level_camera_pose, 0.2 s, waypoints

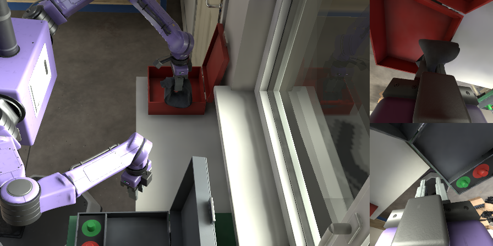R -63 1233 819, 0 100 0, -48 0 -88, 24. L 60 1260 1332, 0 100 0, 21 0 -98, 19. Base. Camera 1384, 5 74 67, 100 -7 0
R484808455500600500452500412024 L515815583500600500521500402019 B500500500

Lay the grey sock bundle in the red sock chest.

L515823595500600500508500400017
